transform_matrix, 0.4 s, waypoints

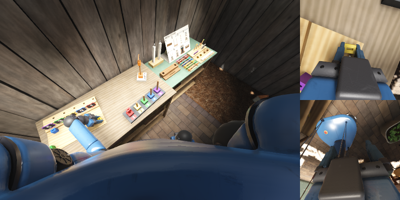R 150 -204 856, 1 0 -100, 0 -100 0, 94. L 405 370 839, 28 -37 -88, -80 -60 0, 34. Base. Camera 94 -9 1648, 47 -7 -88, -14 -99 0
right matrix: 1.000 -0.001 0.005 0.150 -0.001 -1.000 0.001 -0.204 0.005 -0.001 -1.000 0.856; gripper: 0.094
left matrix: 0.525 -0.803 0.283 0.405 -0.710 -0.597 -0.374 0.370 0.469 -0.005 -0.883 0.839; gripper: 0.034
base: 0.000 0.000 0.000

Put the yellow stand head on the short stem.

right matrix: 1.000 -0.001 0.005 0.150 -0.001 -1.000 0.001 -0.205 0.005 -0.001 -1.000 0.856
left matrix: 0.572 -0.760 0.308 0.412 -0.674 -0.650 -0.352 0.357 0.468 -0.006 -0.884 0.861; gripper: 0.023
